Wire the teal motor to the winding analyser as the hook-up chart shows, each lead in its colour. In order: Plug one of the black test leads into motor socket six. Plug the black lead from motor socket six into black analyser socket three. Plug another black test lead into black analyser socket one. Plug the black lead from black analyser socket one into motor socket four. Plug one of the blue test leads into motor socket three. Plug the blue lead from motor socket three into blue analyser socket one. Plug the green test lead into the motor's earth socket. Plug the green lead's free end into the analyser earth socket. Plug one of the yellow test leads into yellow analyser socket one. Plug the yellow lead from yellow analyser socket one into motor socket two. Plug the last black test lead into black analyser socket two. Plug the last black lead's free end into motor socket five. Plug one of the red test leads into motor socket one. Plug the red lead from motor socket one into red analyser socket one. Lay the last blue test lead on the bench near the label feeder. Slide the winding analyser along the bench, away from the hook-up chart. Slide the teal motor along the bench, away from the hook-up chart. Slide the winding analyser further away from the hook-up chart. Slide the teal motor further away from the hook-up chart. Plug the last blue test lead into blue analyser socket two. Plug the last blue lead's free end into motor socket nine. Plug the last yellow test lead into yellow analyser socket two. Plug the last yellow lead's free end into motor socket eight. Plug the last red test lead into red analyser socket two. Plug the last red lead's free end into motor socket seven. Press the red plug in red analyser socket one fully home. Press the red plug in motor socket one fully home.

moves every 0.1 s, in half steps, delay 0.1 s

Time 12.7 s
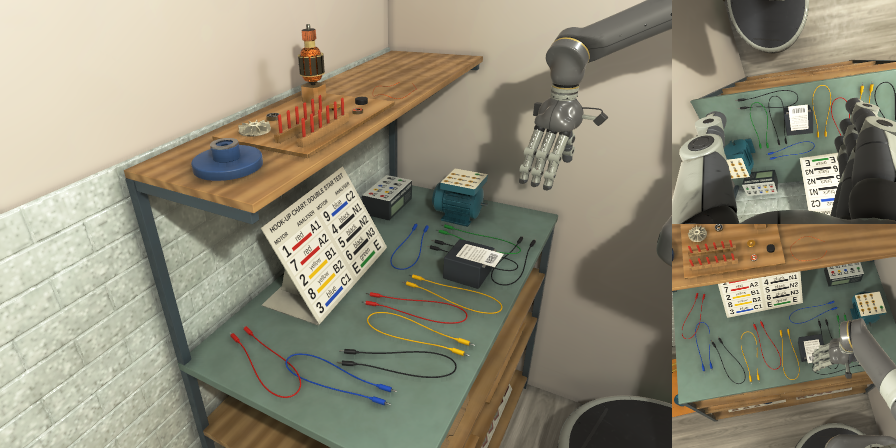C530 R629637551500600500431500428153t500408676i530590678m500590678r470590678e713532514

hold
Ri500503499r500503499
Ri500513494r500513494
Ri500520490r500520490
Ri500528482r500528482
Ri500522485r500522485
Ri500515489r500515489
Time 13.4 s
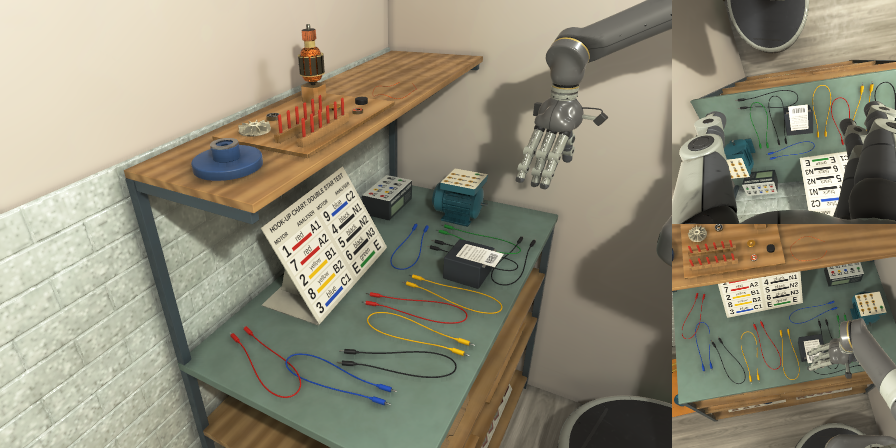C530 R629637551500600500431500428153t500407676i530618663m500590678r470618663e713532514

Ri500507494r500507494
hold
Rt500501500m500499500
R503502503500510500500t500509500m500491500
R505504506500528500500t500512500m500488500
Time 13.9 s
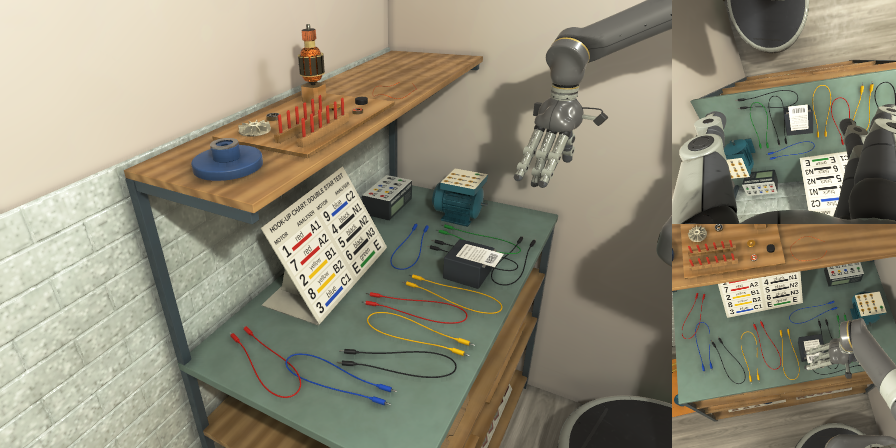C530 R629637551500600500429500430153t500410676i530621661m500587679r470621661e713532514

R508508509500548500500t500511500m500489500
R511514512500566500500t500509499m500490499
R511518512500576500500t500508499m500489499
R509518513500578500500t500507500m500489500
R509518510500578500500t500506500m500488500
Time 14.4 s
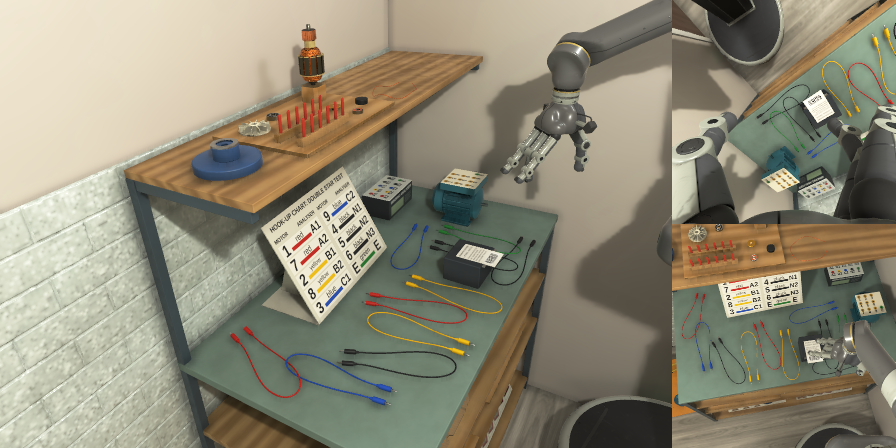C530 R631641554500600500403500478123t500424676i530620661m500570678r470620661e713532515

R508518509500578500500t500507500m500488500
R508516509500576500500t500508500m500488500
R508514509500576500500t500508500m500488500
R508514509500578500500t500509500m500488499
R508514509501578501500t500509500m500488494
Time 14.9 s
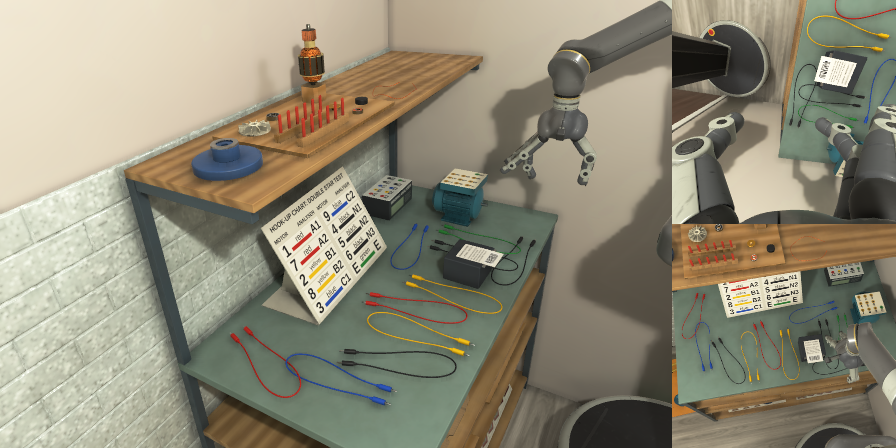C530 R633645557500600500414500551096t500433676i530620661m500553678r470620661e712532516

R508514509501578501500t500509499m500488488
R507514507500578500500t500510500m500487484
R507514507500578500500t500510500m500489488
R507516510500578500500t500510499m500490493
R509516510500578500500t500511492m500490498
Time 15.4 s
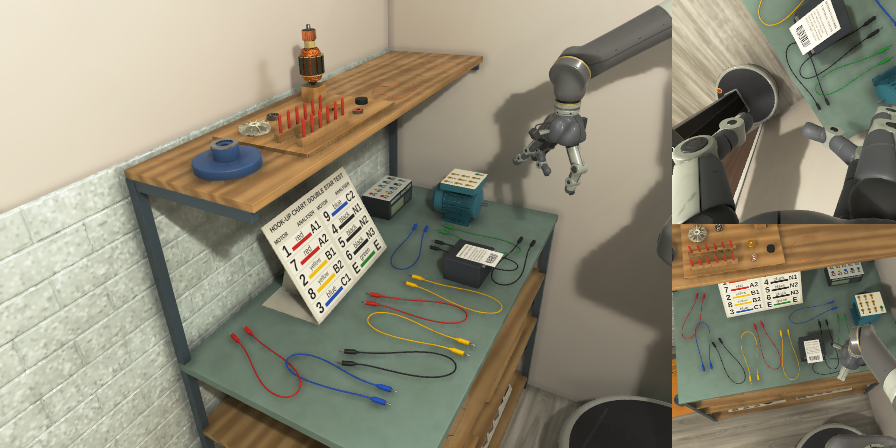C530 R636650559500600500481500598060t500448676i530620661m500531661r470620661e711532517

R511518512500578500500t500512487m500489499
R511520512500574500500t500512484m500495500
R509520510500570500500t500512488m500495500
R508520509500560500500t500509493m500498500
R507520507501540501500t500507498
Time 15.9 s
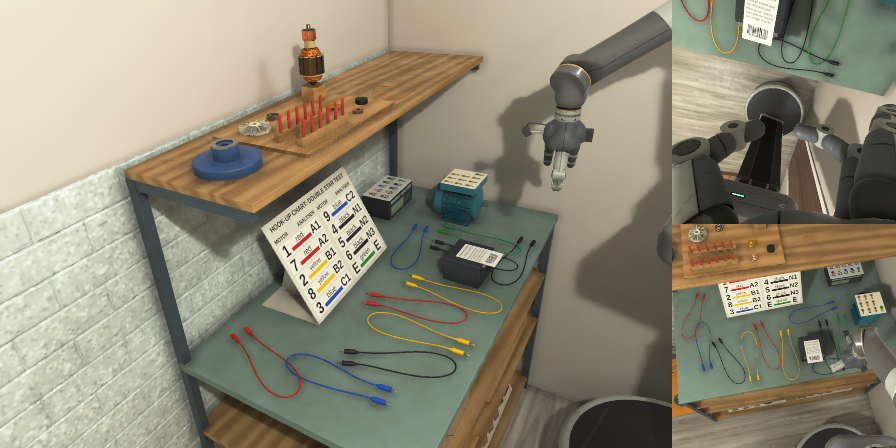C530 R638655562500600499543501590033t500465659i530620661m500522660r470620661e709533518

R505516506501522501500t500506500
Rt500505501
Rt500507500
hold
Rt500501499m500497499
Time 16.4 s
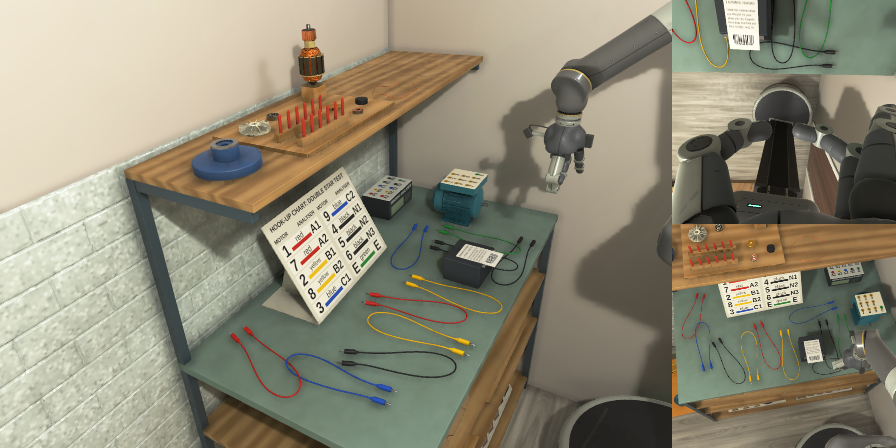C530 R639657563500600500556500583023t500475658i530620661m500521660r470620661e708533519

Rt500502500m500499500 B500500502
Rt500502499i500503497m500495498r500503497 B500500509
Rt500506497i500499501m500490495r500499501 B500500519
Rt500501500i500505496m500501500r500505496 B500500528
R499500499t500500501i500505496r500505496 B500500536
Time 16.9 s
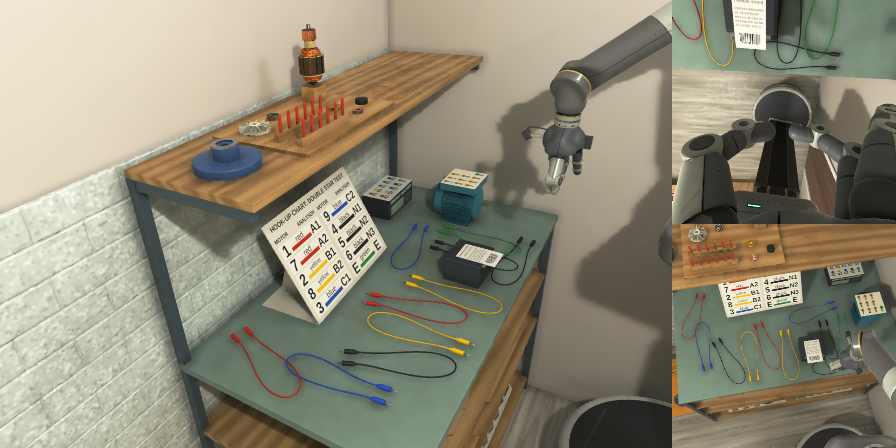C530 R637657559500600500552500585013t500478656i530619662m500514657r470619662e708533518

Rm500507503 B500500544
Ri500503497r500503497 B500500551
B500500558
Ri500501499r500501499 B500500564
R500500497 B500500569
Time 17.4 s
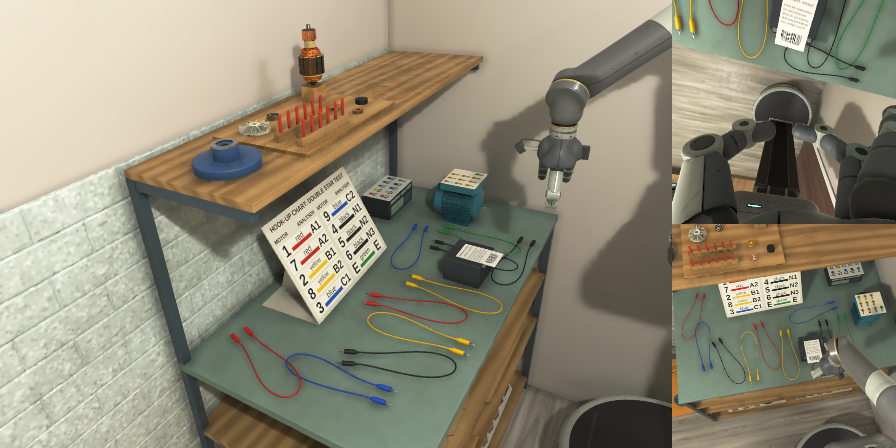C530 R626657538500600500533500595020t500478658i530625657m500520660r470625657e704533513

B500500573
B500500576
B500500578
B500500580
B500500580
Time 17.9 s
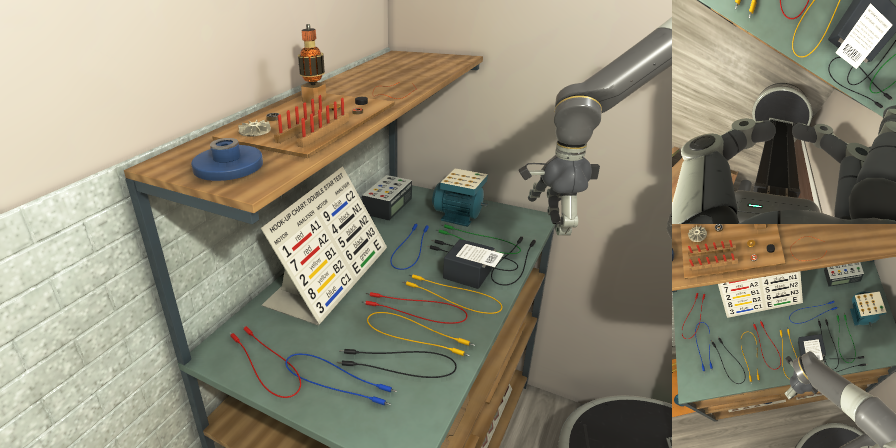C530 R620657505500600500504500600020t500477658i530625657m500520660r470625657e702533505

B500500578
B500500577
B500500574
B500500569
B500500564
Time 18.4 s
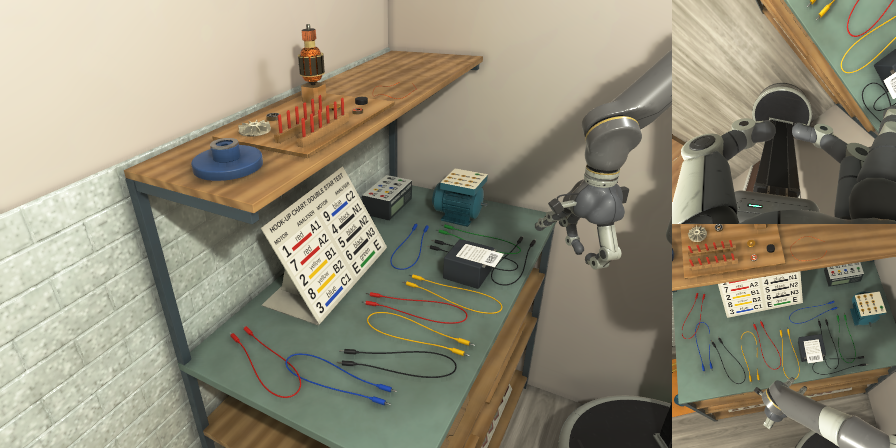C530 R624657473500600500475500597020t500477658i530625657m500520660r470625657e702533497

B500500558
B500500552
R499498501 B500500545
B500500536
R500500503 B500500528
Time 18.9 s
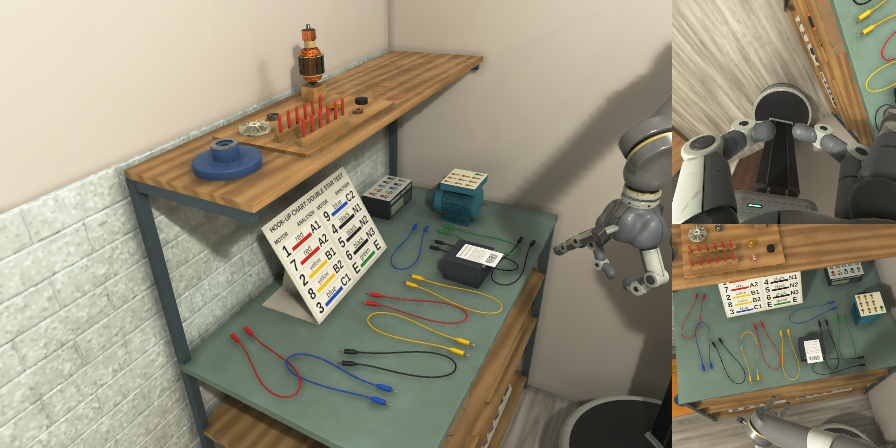C530 R630657455500600500458500591020t500477658i530625657m500520660r470625657e704533492

B500500519
R499500501 B500500510
B504500502
B514500499
B529500499
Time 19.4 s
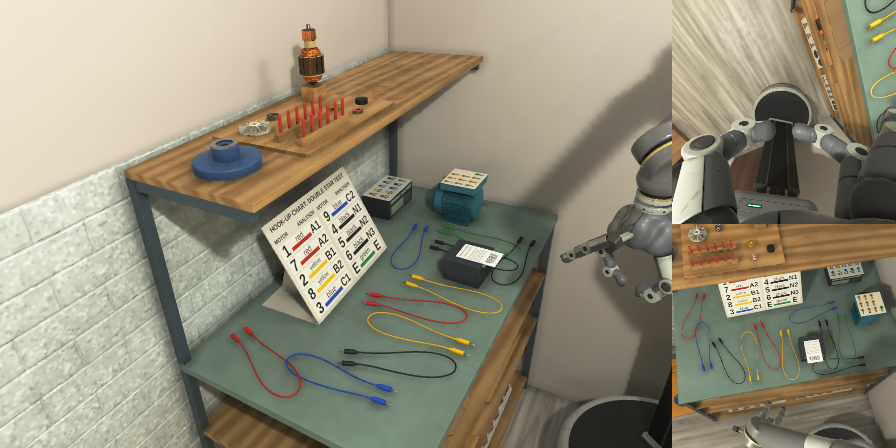C530 R631657450500600500454500589020t500477658i530625657m500520660r470625657e702533490

B542500500
R494502500501500499500 B551500500
B555500499
B555500499
B550500500
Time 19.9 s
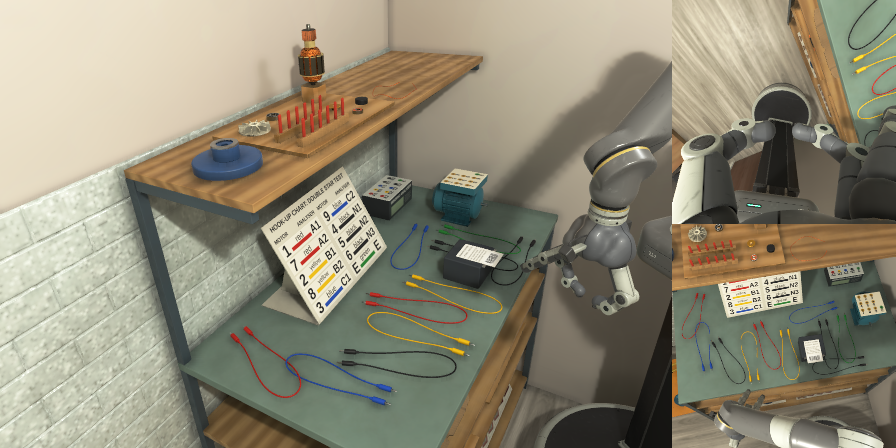C530 R604657442500600500454500589020t500477658i530625657m500520660r470625657e676533481

B541500500
B528500500
B513500499
B503500493
B500500479
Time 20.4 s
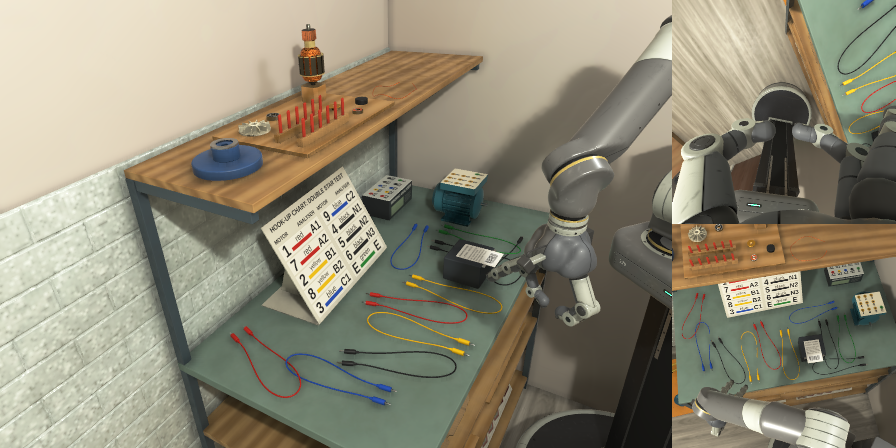C530 R591657439500600500454500589020t500477658i530625657m500520660r470625657e663533478

B500500461
R496502501 B500500447
B500500439
B499500436
B499500438
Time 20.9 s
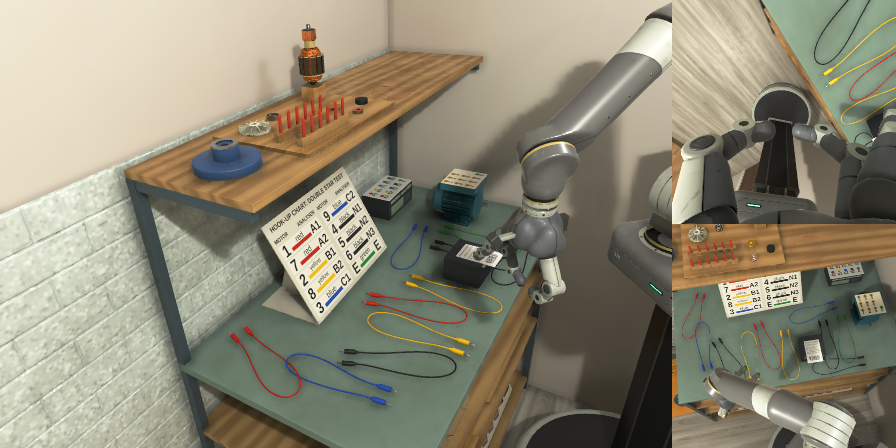C530 R583657459500600500473500596020t500477658i530625657m500520660r470625657e661533483

B500500446
B500500458
B500500474
hold
R501500499
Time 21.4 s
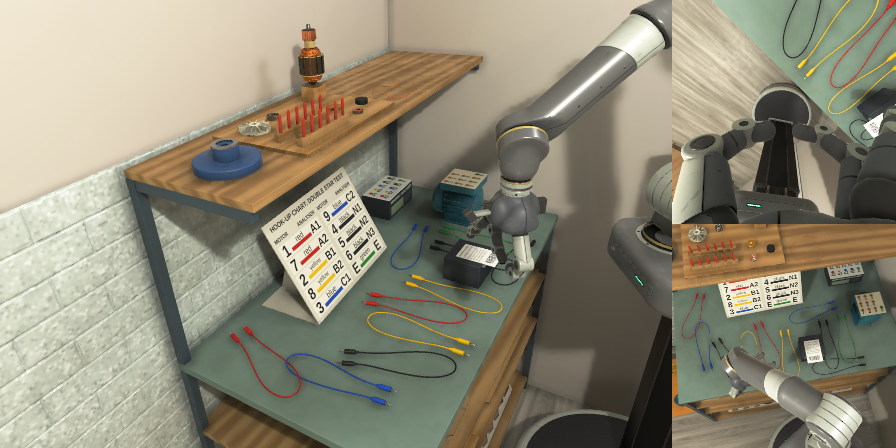C530 R580657474500600500486500599020t500477658i530625657m500520660r470625657e661533487

R500500497
hold
hold
hold
B500500495
B500500483
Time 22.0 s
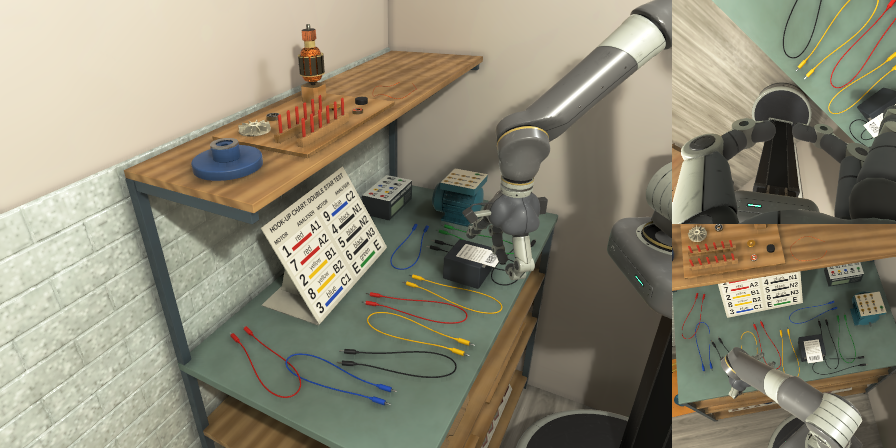C530 R580657473500600500486500599020t500477658i530625657m500520660r470625657e661533487

B500500468
R500500503 B500500455
R500500503 B500500444
B500500436
B500500431
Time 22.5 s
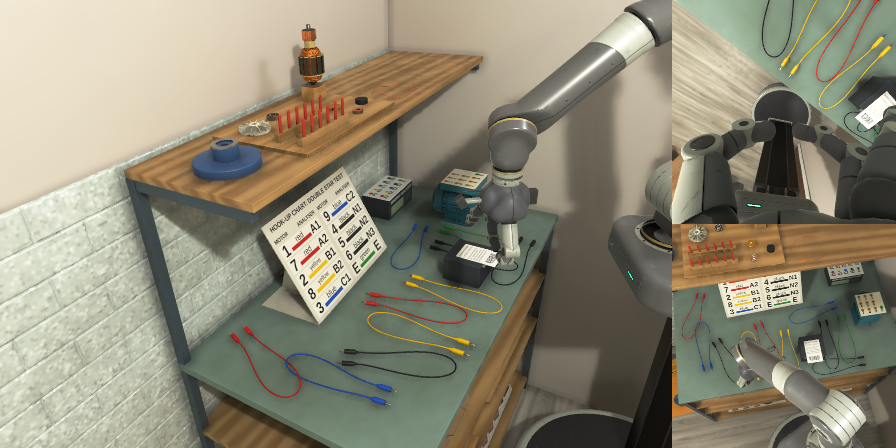C530 R579657491500600500502500600020t500477658i530625657m500520660r470625657e661533492

R500500503 B500500429
B500500431
B500500436
B500500444
B500500454
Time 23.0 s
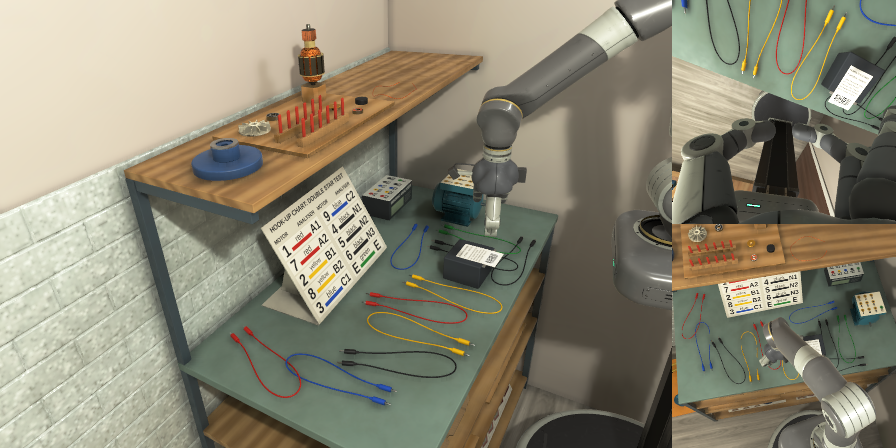C530 R584657520500600500528500596020t500477658i530625657m500520660r470625657e663533499

R500500497 B500500467
B500500482
hold
R500500497
hold
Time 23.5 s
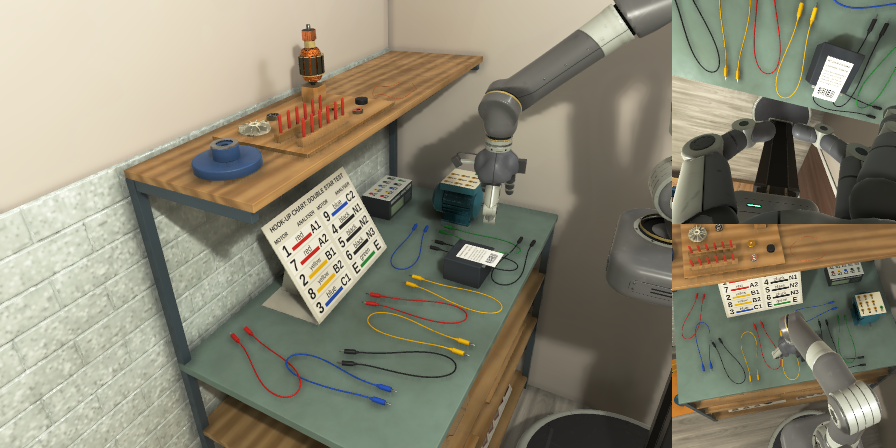C530 R587657528500600500536500593020t500477658i530625657m500520660r470625657e664533501

hold
hold
R513512520499496499500
R529524544497490497500
R541540565494480497500
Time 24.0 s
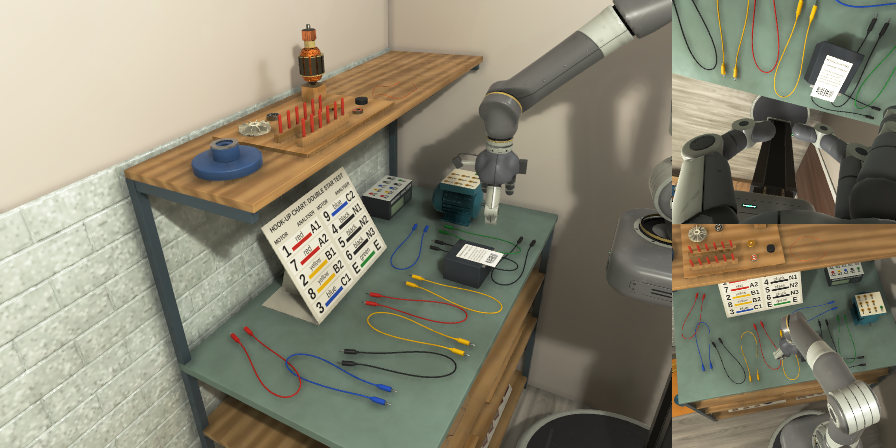C530 R589659531501600499533500594020t500477658i530625657m500520660r470625657e663533501

R550552579494468497500
R556556582493462498500
R557558580493460498500
R560558580493458498500
R562556579494454500500
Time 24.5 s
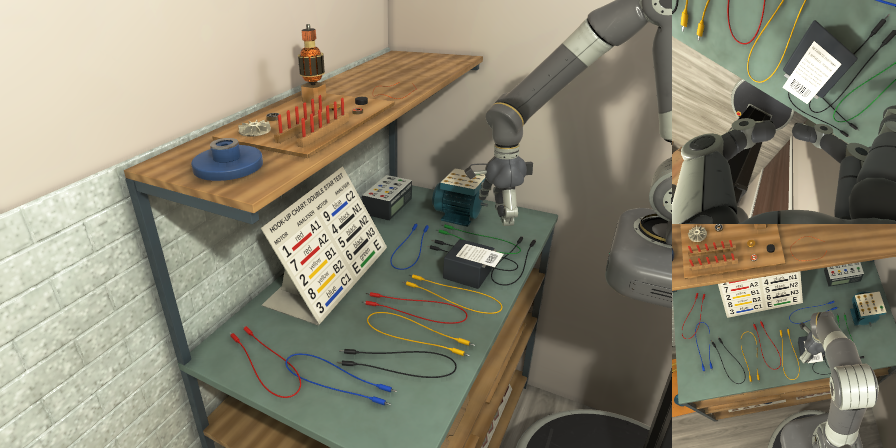C530 R605676554505600492497508600020t500477658i530625657m500520660r470625657e653536513

R563554578497452503500
R565552576498450504500
R566552578503450506500
R566552578504454507500
R568550576507456507500
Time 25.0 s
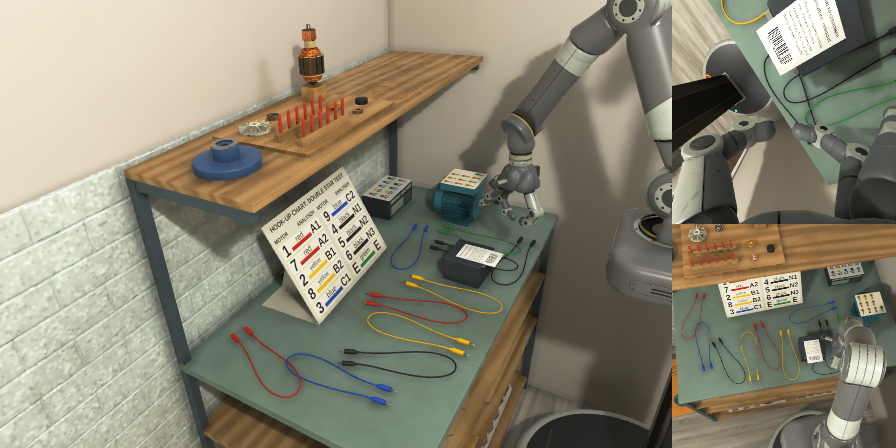C530 R621689574505600493455509589020t500477658i530625657m500520660r470625657e650541527

R568548576508458509500
R565550576508462509500
R565552576510466507500
R559556570511468506500
R550558560510472507500
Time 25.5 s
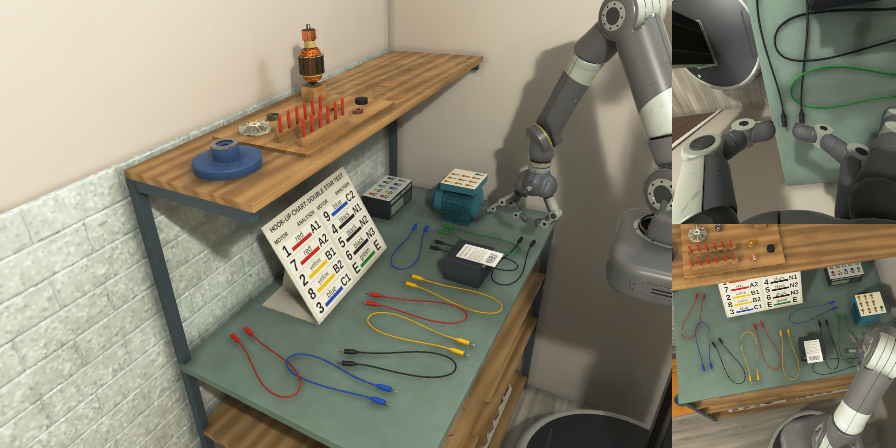C530 R641706597498600500423498564020t500477658i530625657m500520660r470625657e658551551

R532554541507484505500
R517546522504494502500
R504526507
hold
hold
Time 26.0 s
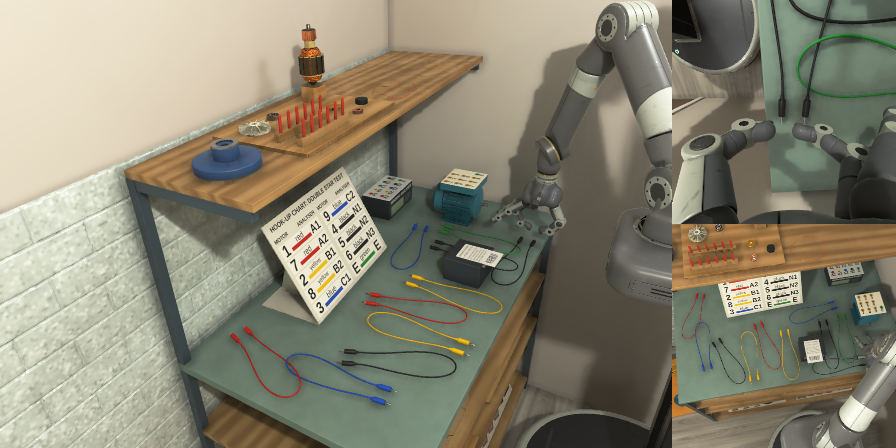C530 R645715603496600503418495558020t500477658i530625657m500520660r470625657e662557560

hold
hold
R493522493
R486544485
R486548485500498500500
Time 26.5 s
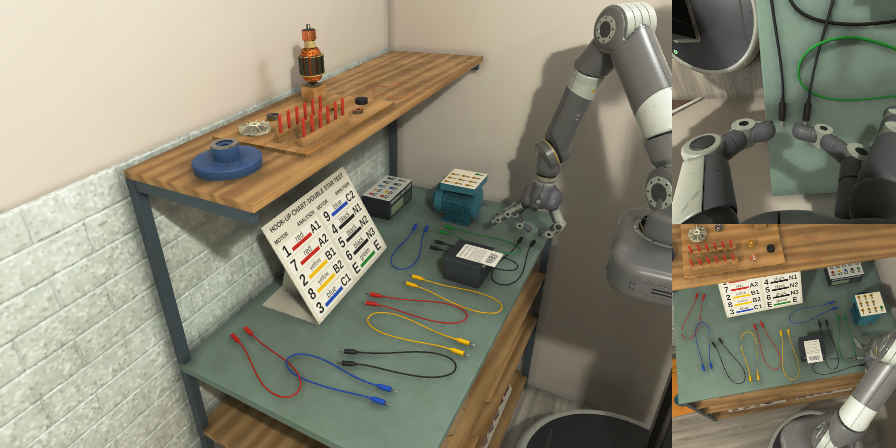C530 R644719602496600503419495558020t500477658i530625657m500520660r470625657e661558561

R492540491
R497530494
R500522497
R500514497
Rm500502503
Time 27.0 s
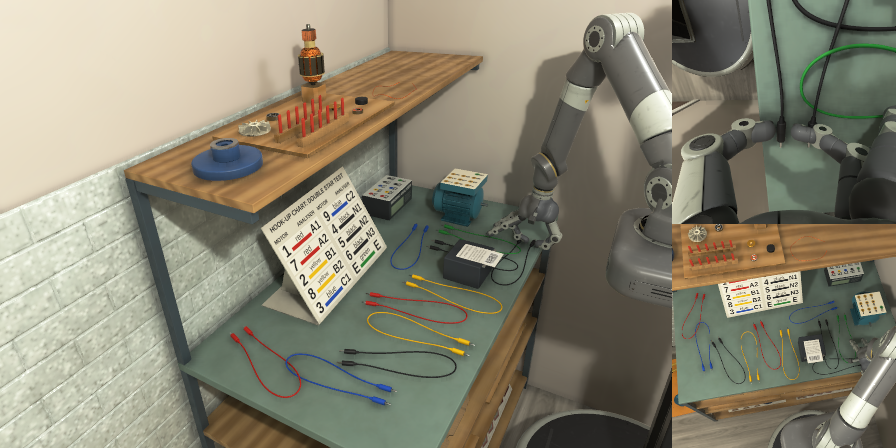C530 R643726600495600504418494557018t500477658i530625657m500519657r470625657e659565567

Rm500503504
R500512497m500503505
Rm500504505
R500508497m500504505
R499506496m500505505
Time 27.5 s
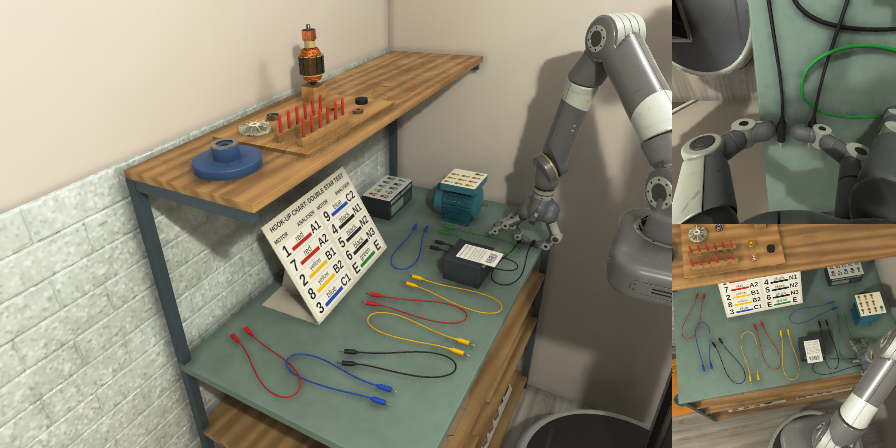C530 R643726600494600504418493557018t500477658i530625657m500518658r470625657e659564567

Rm500505505
hold
hold
Rt500505500m500496501
Rm500495500
Rt500505500
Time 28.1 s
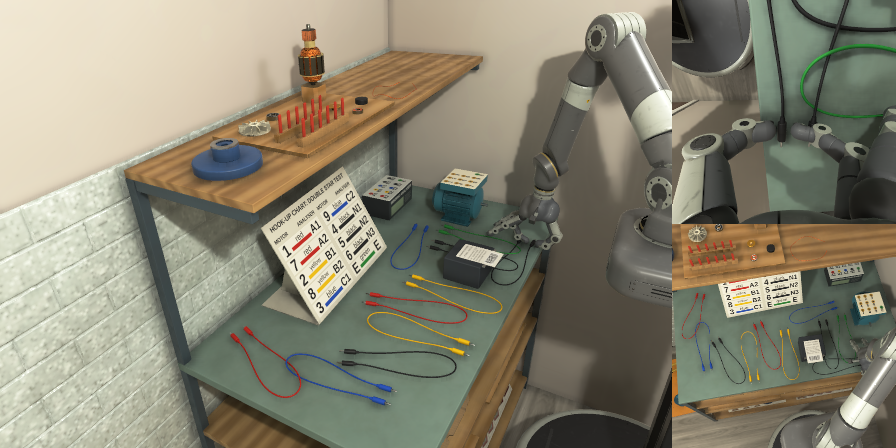C530 R643726600494600504418493557013t500480658i530625657m500516660r470625657e659564566

Rt500504500m500496501
Rt500504500m500497501
R501506499m500497501
Rt500501498i500499501m500498499r500499501
Rt500501498i500496503m500497498r500496503
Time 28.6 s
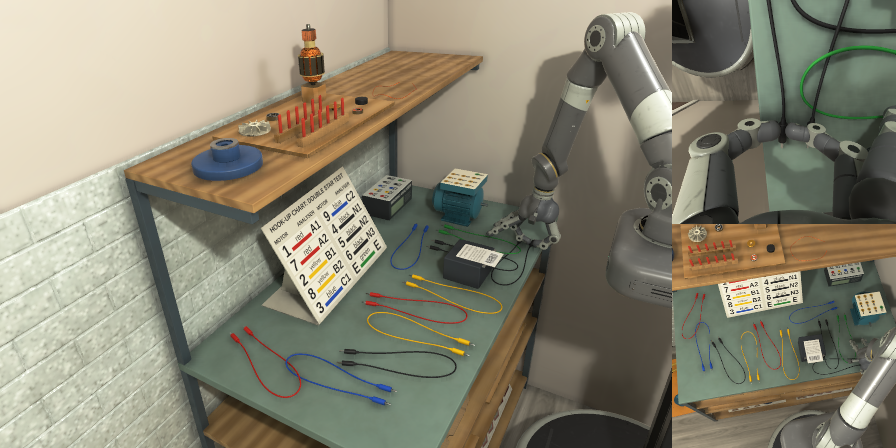C530 R643726600495600504418493557005t500484658i530625657m500512659r470625657e659564566

Rt500503498i500495504m500496498r500495504
Ri500495504r500495504
Ri500496503m500496499r500496503
Ri500496503m500495499r500496503
Rt500504498i500496503m500494498r500496503
R501492499i500496503m500493498r500496503
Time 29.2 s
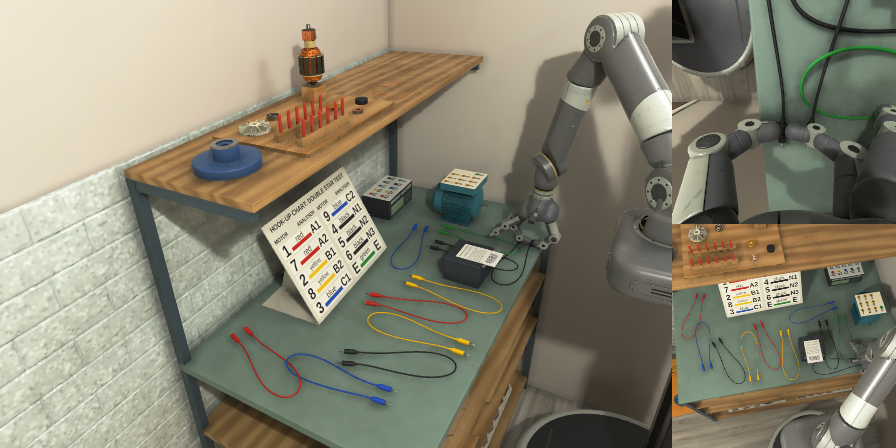C530 R643726600495600504418494557005t500484658i530617663m500512659r470617663e659564566

R500468497499500499500
R496434498497504503500t500506497i500497502m500491495r500497502
R493404495495512510500
R492392494492518515500t500507496i500497502m500489494r500497502
R487388495488524519500
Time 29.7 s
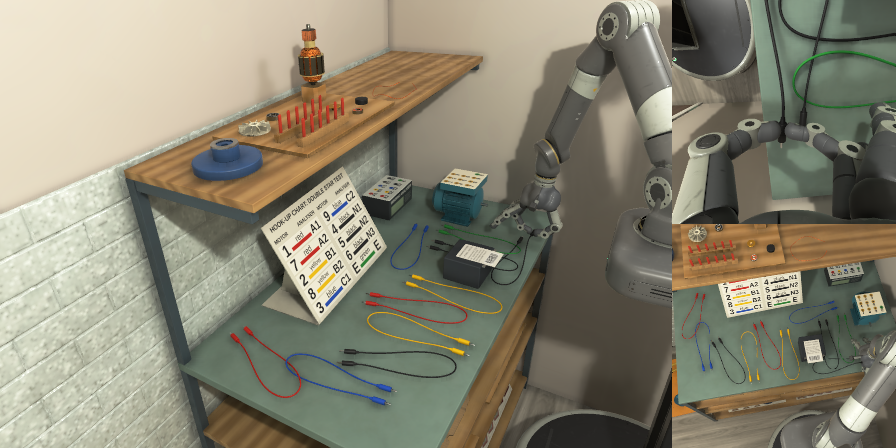C530 R642713599492600502421492561004t500484658i530613665m500511660r470613665e664555558

R482390495486528521500t500508496i500497502m500488493r500497502
R480390496484532521500
R480390496479534522500t500509495i500497502m500486492r500497502
R477390499478536523500
R479392503478538520500t500510494i500497502m500485491r500497502
